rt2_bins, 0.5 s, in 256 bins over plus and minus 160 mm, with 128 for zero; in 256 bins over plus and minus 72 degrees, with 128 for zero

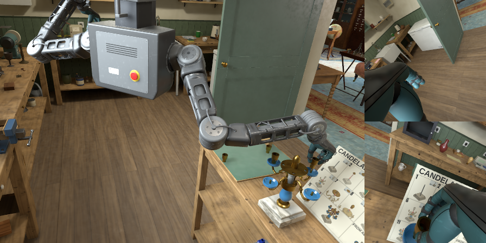R 101 -797 252, 11 11 -99, 55 -84 -4, 20, tips 16 29 124, 24 64 126, 6 64 125, -10 43 56. L 325 501 572, 0 0 -100, -100 0 0, 96, tips 15 12 123, 21 -106 124, 4 -106 125, -13 -107 122. Base. Camera -964 -666 861, 81 36 -46, 43 -90 6

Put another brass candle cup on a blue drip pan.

0 129 127 126 128 128 128 240 128 128 128 128 128 128 128 128 128 128 128 128 128 128 128 128 128 128 0 128 128 128 128 128 128 128 128 128 128 128 128 128 128 128
